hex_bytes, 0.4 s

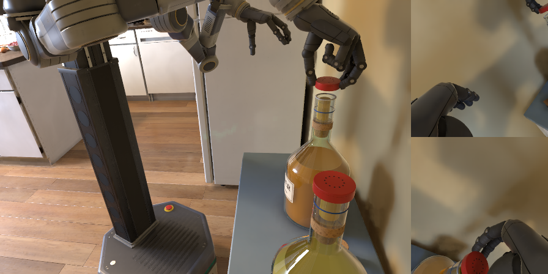R 218 179 512, 0 100 0, 93 0 -37, 36, tips 15 21 124, 25 71 125, 6 72 125, -10 43 56, -22 42 51. L 185 193 922, 27 94 -20, -77 33 55, 96, tips 15 12 123, 21 -106 124, 4 -106 125, -13 -107 122, -28 -104 102. Base. Camera 1233, -4 48 88, 100 9 0

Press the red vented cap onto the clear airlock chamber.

80C8158C69037F6803C90800800800800800800800800800800800800800800800800800800800800800000800800800800800800800800800800800800800800800800800800
